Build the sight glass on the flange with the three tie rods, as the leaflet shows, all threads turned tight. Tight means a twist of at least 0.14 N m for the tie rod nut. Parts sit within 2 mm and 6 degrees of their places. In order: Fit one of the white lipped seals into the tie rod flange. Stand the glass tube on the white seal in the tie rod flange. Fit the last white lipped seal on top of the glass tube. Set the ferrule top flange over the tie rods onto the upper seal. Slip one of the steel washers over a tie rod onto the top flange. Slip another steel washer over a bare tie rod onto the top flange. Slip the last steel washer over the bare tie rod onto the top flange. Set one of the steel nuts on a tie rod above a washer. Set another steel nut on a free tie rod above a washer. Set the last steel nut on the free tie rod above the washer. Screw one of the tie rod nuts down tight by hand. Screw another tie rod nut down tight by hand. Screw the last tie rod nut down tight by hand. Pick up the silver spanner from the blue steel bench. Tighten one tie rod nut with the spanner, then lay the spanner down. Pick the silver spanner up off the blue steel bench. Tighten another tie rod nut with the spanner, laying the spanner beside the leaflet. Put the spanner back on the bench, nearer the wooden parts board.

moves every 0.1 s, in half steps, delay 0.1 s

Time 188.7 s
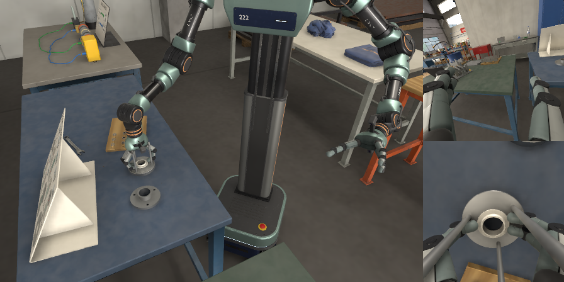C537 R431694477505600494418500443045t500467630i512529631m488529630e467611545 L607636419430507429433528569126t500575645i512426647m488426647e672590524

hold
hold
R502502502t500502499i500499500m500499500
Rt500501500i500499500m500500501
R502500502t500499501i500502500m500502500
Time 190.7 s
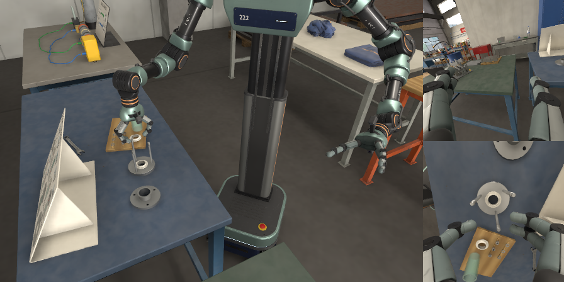C537 R428663483498600496420496440053t500463633i512533632m488534633e462611557 L607636419430507429433528569126t500575645i512426647m488426647e672590524

R461500628516472533500t500500501
R463492628518466533500t500500501m500501501
R469494632522458536500
R479498633524450536500
R493508626526442534500
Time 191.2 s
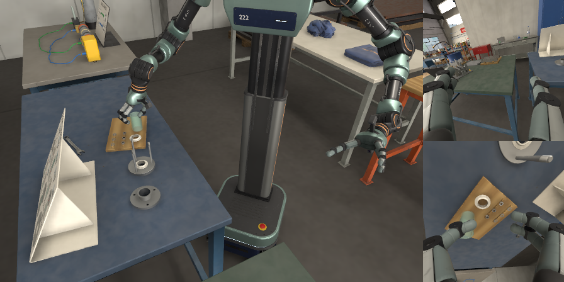C537 R418662517466594506447486417055t500464634i512535635m488536636e456606588 L607636419430507429433528569126t500575645i512426647m488426647e672590524

R506516619528432532500
R515530599524434526500
R517544573521442519500
R509540539513466511500
R499526514506488502500
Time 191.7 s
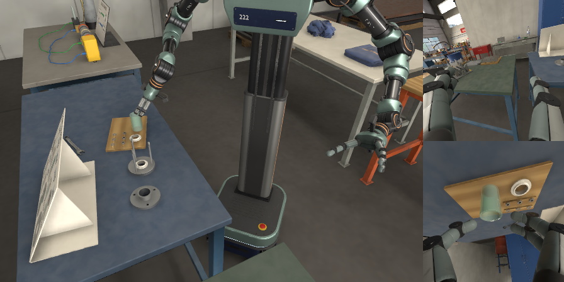C537 R420670543443582498502499400055t500464634i512535635m488536636e460592616 L607636419430507429433528569126t500575645i512426647m488426647e672590524

R494514502
R494506498500500500500
hold
hold
hold
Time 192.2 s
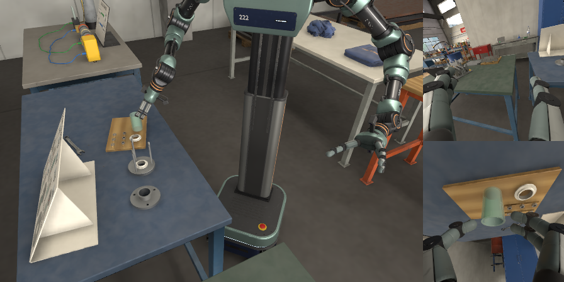C537 R419672543443582497504500400055t500464634i512535635m488536636e463593616 L607636419430507429433528569126t500575645i512426647m488426647e672590524

R494504502t500497504i500506507m500505507
R486510501t500495507
R480516501
R480518501i500501502m500501502
R482520501
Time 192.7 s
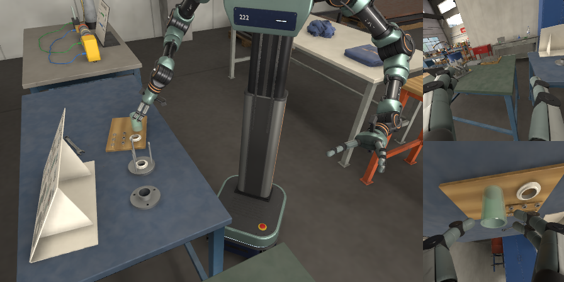C537 R416675543442582498504500400065t500459641i512541642m488541642e462594615 L607636419430507429433528569126t500575645i512426647m488426647e672590524

R484522501
R486520499
R488516499t500499500
R494508502
R498502502
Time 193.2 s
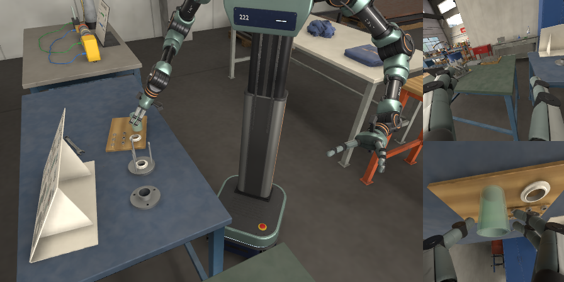C537 R412680543443582498504500400066t500458641i512541642m488541643e463596613 L607636419430507429433528569126t500575645i512426647m488426647e672590524

hold
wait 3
R500500498
hold
hold
hold
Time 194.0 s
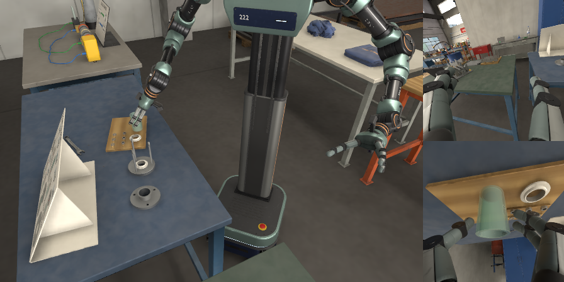C537 R412681542443582498504500400066t500458642i512541642m488541643e463597612 L607636419430507429433528569126t500575645i512426647m488426647e672590524

Rt500504494i500495493m500495493
Rt500505493
Ri500495493m500495493
Rt500503496i500495493m500496493
Ri500495495m500495495
Ri500495497m500495497
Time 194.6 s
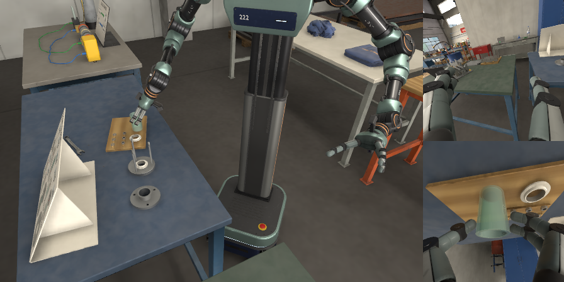C537 R412681542443582498504500400052t500464634i512533633m488533633e463597612 L607636419430507429433528569126t500575645i512426647m488426647e672590524

Rt500501498i500496499m500496499
Rt500502496i500496499m500496499
Rt500503496i500494499m500494499
Rt500504498
Rt500502502i500499499m500498499
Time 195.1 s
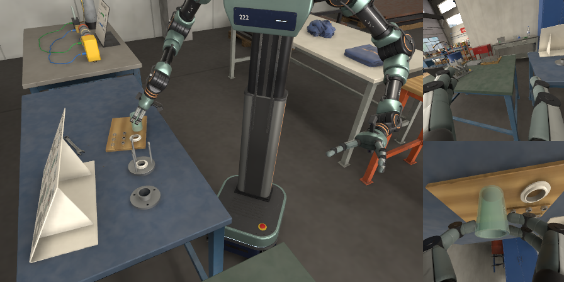C537 R412681542443582498504500400045t500465630i512528631m488528631e463597612 L607636419430507429433528569126t500575645i512426647m488426647e672590524

Rt500506501i500497498m500497498
Rt500511498i500494497m500494497
Rt500511497i500493497m500493497
Rt500511496i500492498m500492498
hold
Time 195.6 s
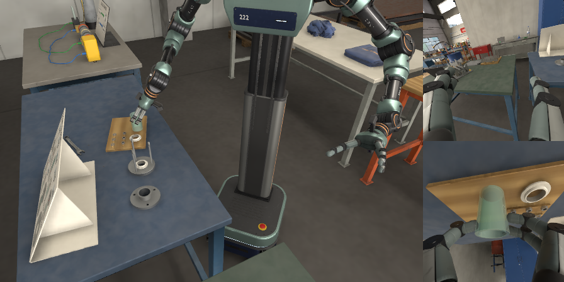C537 R412681542443582498504500400043t500467631i512527630m488527630e463597612 L607636419430507429433528569126t500575645i512426647m488426647e672590524

hold
R502494502m500492497
R502490502
R500486502
R500480500
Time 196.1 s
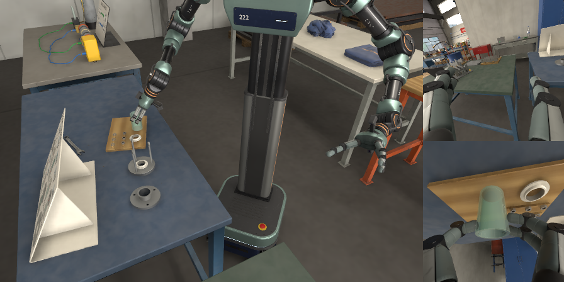C537 R412679542443582498504500400043t500468631i512528630m488527631e463596613 L607636419430507429433528569126t500575645i512426647m488426647e672590524

R500464494
R503448482500498500500
R508434448500494502500
R514432415500490504500
R520434389500486502500
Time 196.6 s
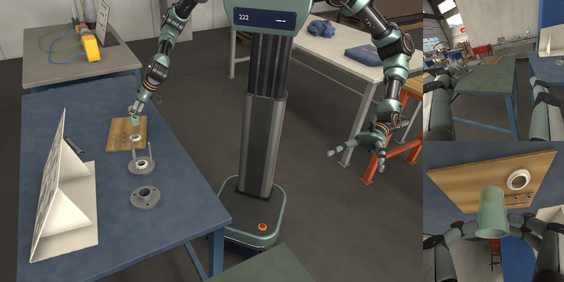C537 R413669537442581496506500400043t500468631i512528630m488527631e457592613 L607636419430507429433528569126t500575645i512426647m488426647e672590524

R524442381502484502500
R530448378502484502500
R535452376500482500500
R539454374498480498500
R541460376498480498500
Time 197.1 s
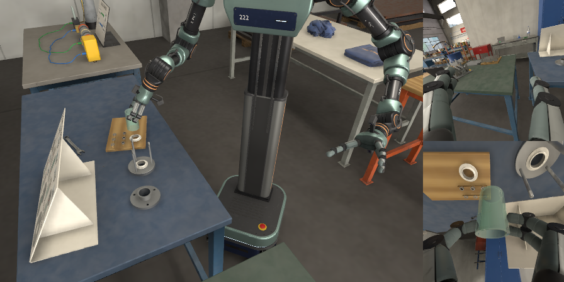C537 R420654505442581489521501402043t500468631i512528630m488527631e470612590 L607636419430507429433528569126t500575645i512426647m488426647e672590524

R544474383500478498500
R541488399500480500500
R526502442498488500500
R509512483
R500512504
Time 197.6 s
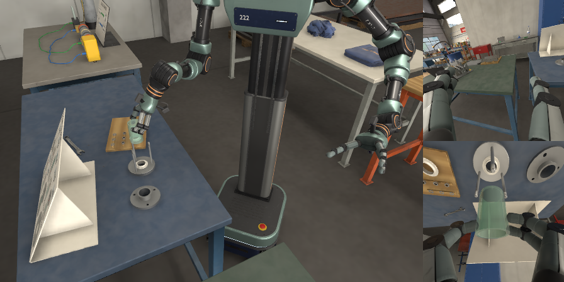C537 R430649477446582479536500407043t500468631i512528630m488527631e487620563 L607637419430507429433528569126t500575645i512426647m488426647e672590524

hold
hold
hold
hold
R498508502502500496500
